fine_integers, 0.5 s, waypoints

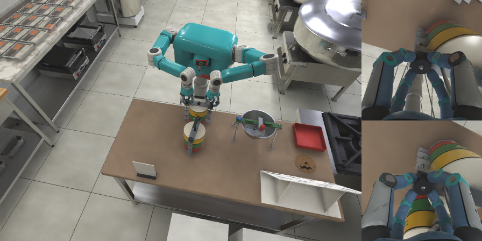R 450 51 197, 0 0 -100, 19 98 0, 27, tips 0 -19 123, 21 0 124, 0 22 124, -20 0 123. L 411 206 197, 1 0 -100, 98 -20 1, 28, tips 0 20 123, 21 0 123, 0 -21 124, -21 0 123. Base. Camera 1275 384 1201, -53 -24 -81, -42 91 0
44965,5066,19664,2972,31250,42,2740,0,-1909,12342,2051,0,12383,0,2170,12372,-1983,0,12342,41128,20578,19710,24236,19841,151,2774,0,2047,12311,2122,0,12328,0,-2067,12378,-2054,0,12316,0,0,0

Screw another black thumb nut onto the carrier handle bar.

44941,5055,19613,12386,28878,17,738,0,-1068,11981,772,0,11839,0,868,11847,-752,0,11818,41080,20541,19666,29187,11509,119,732,0,1174,12038,893,0,11852,0,-714,11845,-891,0,11868,-11,1,1
